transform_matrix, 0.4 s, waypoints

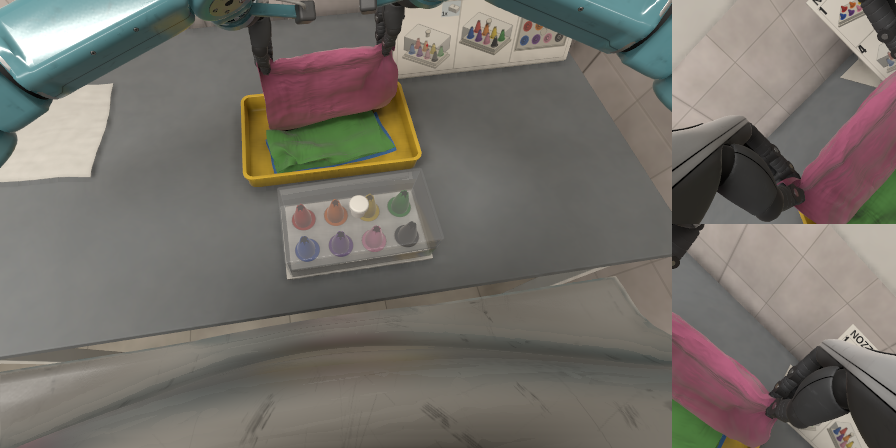R 580 -160 189, 5 1 -100, 100 3 5, 0, tips 17 40 125, 22 51 126, 5 49 125. L 579 35 186, 5 0 -100, -100 5 -5, 0, tips 15 -30 124, 20 -44 123, 5 -41 122. Base. Head -9 66. Camera 118 -9 546, 40 -6 -91, -15 -99 0
right matrix: -0.032 0.998 0.053 0.580 0.999 0.032 0.006 -0.160 0.004 0.054 -0.999 0.189; gripper: 0.000; thumb: 0.017 0.040 0.125; index: 0.022 0.051 0.126; middle: 0.005 0.049 0.125
left matrix: -0.045 -0.998 0.052 0.579 -0.999 0.045 -0.004 0.035 0.002 -0.052 -0.999 0.186; gripper: 0.000; thumb: 0.015 -0.030 0.124; index: 0.020 -0.044 0.123; middle: 0.005 -0.041 0.122
base: 0.000 0.000 0.000
head: -0.150 1.149

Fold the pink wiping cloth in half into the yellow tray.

right matrix: -0.033 0.998 0.048 0.576 0.999 0.033 0.002 -0.160 0.000 0.048 -0.999 0.185; thumb: 0.018 0.071 0.110; index: 0.019 0.029 0.115; middle: 0.005 0.041 0.120
left matrix: -0.045 -0.998 0.047 0.574 -0.999 0.045 -0.004 0.036 0.002 -0.047 -0.999 0.182; thumb: 0.018 -0.055 0.114; index: 0.019 -0.029 0.115; middle: 0.005 -0.037 0.120
head: -0.151 1.149
